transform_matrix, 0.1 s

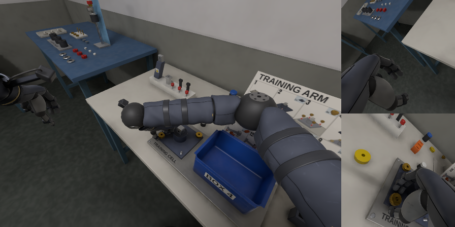R 497 53 40, 0 0 -100, 74 -67 0, 35, tips 14 21 124, 24 70 125, 7 72 126, -10 42 59, -21 40 54. L 430 379 203, 0 0 -100, -91 -42 0, 38, tips 15 -20 124, 24 -73 125, 6 -73 125, -10 -40 66, -22 -39 60. Base. Head 2 44. Camera 132 3 518, 71 3 -70, 4 -100 0
right matrix: 0.674 0.738 0.001 0.497 0.738 -0.674 -0.004 0.053 -0.002 0.003 -1.000 0.040; gripper: 0.035; thumb: 0.014 0.021 0.124; index: 0.024 0.070 0.125; middle: 0.007 0.072 0.126; ring: -0.010 0.042 0.059; little: -0.021 0.040 0.054
left matrix: 0.422 -0.907 0.005 0.430 -0.907 -0.422 0.000 0.379 0.002 -0.004 -1.000 0.203; gripper: 0.038; thumb: 0.015 -0.020 0.124; index: 0.024 -0.073 0.125; middle: 0.006 -0.073 0.125; ring: -0.010 -0.040 0.066; little: -0.022 -0.039 0.060
base: 0.000 0.000 0.000
head: 0.037 0.773

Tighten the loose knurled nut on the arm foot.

right matrix: 0.671 0.742 0.000 0.496 0.742 -0.671 -0.004 0.053 -0.003 0.003 -1.000 0.040; gripper: 0.036; index: 0.024 0.071 0.125; middle: 0.007 0.072 0.125; ring: -0.010 0.041 0.064; little: -0.021 0.039 0.058
left index: 0.024 -0.072 0.125; middle: 0.006 -0.074 0.125; little: -0.021 -0.039 0.059
